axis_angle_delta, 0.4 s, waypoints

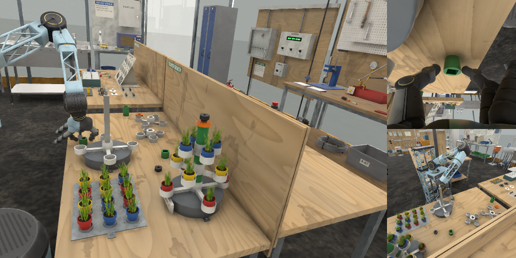R 511 -126 798, 25 44 -86, -87 50 0, 50, tips 0 -38 176, 30 125 156, 0 35 178, -30 125 156. Camera -15 -1368 1408, 69 62 -37, 69 -72 10

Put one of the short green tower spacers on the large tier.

position: -0.1 0.0 -0.4; rotation: -0.56 -0.08 -0.82 0.1; gripper: 2.4; thumb: 0.0 1.0 0.0; index: 0.0 0.0 0.0; middle: 0.0 -0.8 0.0; ring: 0.0 0.0 0.0
